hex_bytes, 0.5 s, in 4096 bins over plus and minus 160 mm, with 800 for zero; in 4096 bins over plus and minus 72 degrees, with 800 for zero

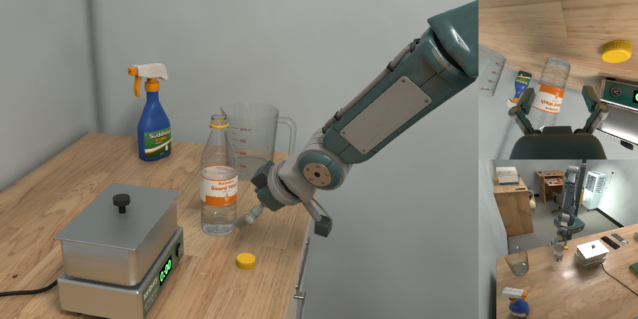R 22 423 799, -53 67 52, -43 32 -85, 70. Camera 1403, 1 39 92, 100 -2 0

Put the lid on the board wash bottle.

8439687C1769989692000
